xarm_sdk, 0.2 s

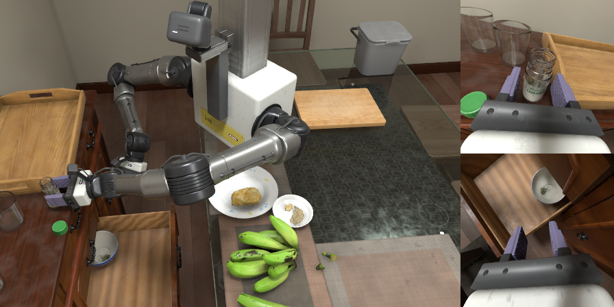R 357 -238 254, 59 26 -77, 44 -90 3, 42. L 611 -140 521, 76 -64 -12, -64 -77 0, 55. Base. Camera 748 713 1391, -50 -50 -71, -72 69 1
right.set_servo_cartesian([356.8, -238.1, 254.5, 177.6, -39.9, 27.8])
right.set_gripper_position(376)
left.set_servo_cartesian([610.9, -140.3, 521.2, 179.6, -83.0, -39.6])
left.set_gripper_position(501)
base.move(0.0, 0.0, 0.0)

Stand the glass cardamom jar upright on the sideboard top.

right.set_servo_cartesian([356.6, -237.7, 254.4, 177.6, -39.9, 27.8])
right.set_gripper_position(381)
left.set_servo_cartesian([584.5, -116.5, 527.3, 179.4, -83.0, -39.4])
